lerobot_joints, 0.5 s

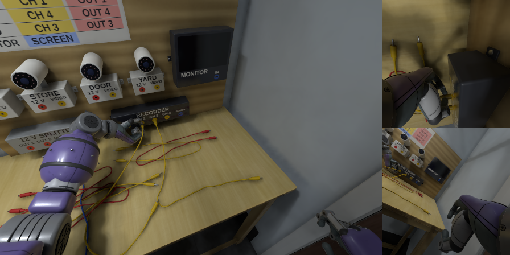R joints -31 6 34 142 80 -26 -51, 286 -301 81, 57 5 -82, 82 7 57, 18, tips 17 24 106, 17 70 108, 6 43 75, -10 40 66. L joints 61 19 -3 69 57 -70 134, 681 197 69, 74 -67 -6, 12 5 99, 0, tips 14 -36 106, 19 -56 109, 7 -45 63, -10 -44 56. Torso joints 408. Base. Head 0 43. Camera 176 -1 514, 74 0 -68, 0 -100 0
{"right_j1.pos": -30.9, "right_j2.pos": 6.2, "right_j3.pos": 34.4, "right_j4.pos": 141.8, "right_j5.pos": 80.1, "right_j6.pos": -26.4, "right_j7.pos": -51.3, "right_grip.pos": 18, "right_thumb_x.pos": 16.6, "right_thumb_y.pos": 24.2, "right_thumb_z.pos": 106.4, "right_index_x.pos": 16.8, "right_index_y.pos": 70.2, "right_index_z.pos": 107.8, "right_middle_x.pos": 6.1, "right_middle_y.pos": 43.4, "right_middle_z.pos": 74.6, "right_ring_x.pos": -10.2, "right_ring_y.pos": 40.2, "right_ring_z.pos": 66.0, "left_j1.pos": 60.6, "left_j2.pos": 18.6, "left_j3.pos": -2.8, "left_j4.pos": 68.8, "left_j5.pos": 56.9, "left_j6.pos": -70.1, "left_j7.pos": 134.2, "left_grip.pos": 0, "left_thumb_x.pos": 13.7, "left_thumb_y.pos": -35.6, "left_thumb_z.pos": 105.6, "left_index_x.pos": 18.7, "left_index_y.pos": -55.7, "left_index_z.pos": 109.0, "left_middle_x.pos": 6.6, "left_middle_y.pos": -45.1, "left_middle_z.pos": 62.5, "left_ring_x.pos": -9.8, "left_ring_y.pos": -43.6, "left_ring_z.pos": 55.6, "t1.pos": 407.6, "forward.pos": 0.0, "left.pos": 0.0, "turn_left.pos": 0.0, "pan.pos": -0.1, "tilt.pos": 42.5}

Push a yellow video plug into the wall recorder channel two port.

{"right_j1.pos": -31.0, "right_j2.pos": 6.2, "right_j3.pos": 34.4, "right_j4.pos": 141.9, "right_j5.pos": 80.2, "right_j6.pos": -26.3, "right_j7.pos": -51.4, "right_grip.pos": 18, "right_thumb_x.pos": 16.6, "right_thumb_y.pos": 23.3, "right_thumb_z.pos": 105.7, "right_index_x.pos": 16.2, "right_index_y.pos": 70.3, "right_index_z.pos": 107.8, "right_middle_x.pos": 6.0, "right_middle_y.pos": 43.9, "right_middle_z.pos": 74.5, "right_ring_x.pos": -10.2, "right_ring_y.pos": 39.5, "right_ring_z.pos": 66.1, "left_j1.pos": 58.0, "left_j2.pos": 20.0, "left_j3.pos": -2.3, "left_j4.pos": 72.6, "left_j5.pos": 57.8, "left_j6.pos": -70.9, "left_j7.pos": 135.4, "left_grip.pos": 5, "left_thumb_x.pos": 13.7, "left_thumb_y.pos": -31.6, "left_thumb_z.pos": 105.9, "left_index_x.pos": 18.4, "left_index_y.pos": -58.2, "left_index_z.pos": 109.2, "left_middle_x.pos": 6.6, "left_middle_y.pos": -44.3, "left_middle_z.pos": 63.2, "left_ring_x.pos": -9.8, "left_ring_y.pos": -43.2, "left_ring_z.pos": 55.5, "t1.pos": 407.6, "forward.pos": 0.1, "left.pos": -0.1, "turn_left.pos": 0.0, "pan.pos": 0.0, "tilt.pos": 42.5}
